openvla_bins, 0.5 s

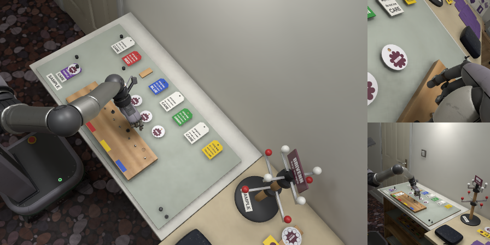R -194 -3 1346, -10 41 91, 63 73 -26, 43, tips 12 2 104, 12 77 106, 5 37 62, -8 34 55. Base. Camera 1314, 11 -41 -90

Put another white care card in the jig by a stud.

189 80 157 133 136 124 136 128 128 128 128 128 128 128 128 128 128 128 128 128 128 128
